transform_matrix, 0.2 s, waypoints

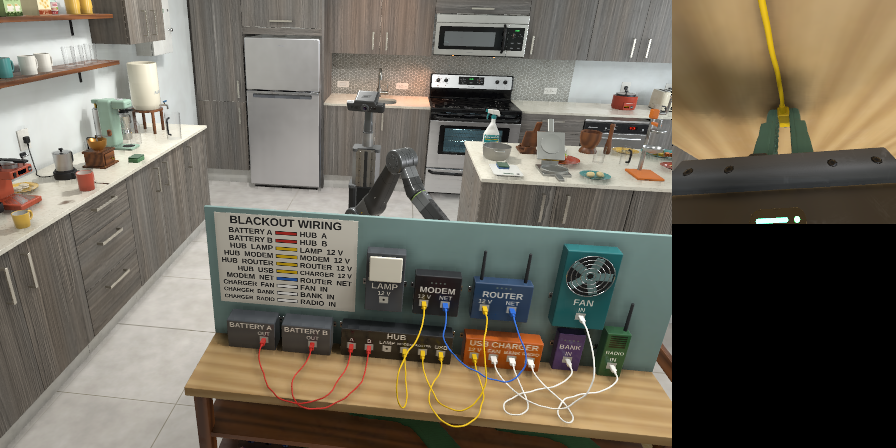R 530 228 15, 6 -49 -87, 99 12 0, 12. Base. Camera 2277 179 983, -91 -12 -40, -14 99 2
matrix: -0.107 0.993 0.056 0.530 0.862 0.121 -0.493 0.228 -0.496 -0.004 -0.868 0.015; gripper: 0.012
base: 0.000 0.000 0.000

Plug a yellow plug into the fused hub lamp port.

matrix: -0.108 0.993 0.054 0.530 0.862 0.120 -0.493 0.227 -0.496 -0.007 -0.868 0.018; gripper: 0.000
